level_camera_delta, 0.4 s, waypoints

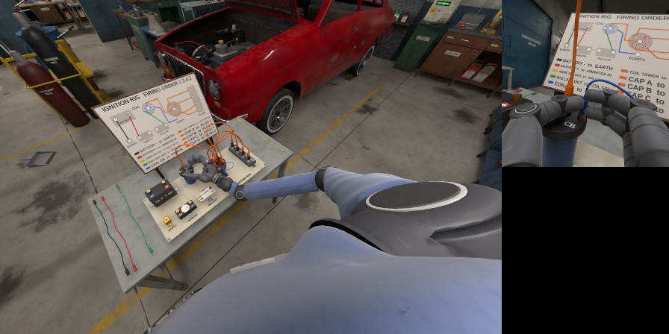R -357 746 608, -87 -10 49, 50 -12 86, 1, tips 0 -14 160, 15 9 161, -15 10 161. Base. Camera 1722, 0 79 61, 100 0 0

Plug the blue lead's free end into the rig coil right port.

R503508498500500499499t500518488i500485491m500485491 B500500500
